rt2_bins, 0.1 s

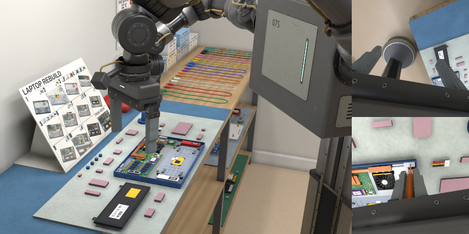R 290 -613 88, 1 -1 -100, -46 -89 0, 14. L 530 124 370, 0 0 -100, 34 -94 0, 110. Base. Camera 742 982 766, -31 -88 -37, -95 31 4

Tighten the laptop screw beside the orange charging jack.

0 128 128 128 129 127 83 255 128 128 128 128 128 128 0 128 128 128
